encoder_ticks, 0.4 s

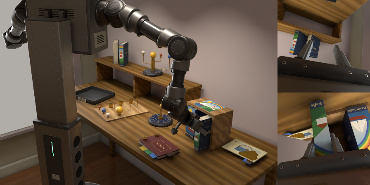R joints -49 69 -55 83 61 -23 102, 75 -696 114, 57 -46 -68, 63 78 0, 37. L joints 33 52 -44 122 -44 -49 91, 552 257 324, 73 -24 -64, 32 95 0, 59. Torso joints 929. Base. Camera -1219 -859 788, 88 33 -35, 35 -93 0
1490,2833,1426,2995,2744,1789,3211,37,2419,2635,1550,3441,1546,1486,3082,59,929,0,0,2048

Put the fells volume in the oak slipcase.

1499,2848,1434,2982,2716,1793,3237,27,2420,2635,1550,3442,1545,1485,3083,59,929,0,0,2048
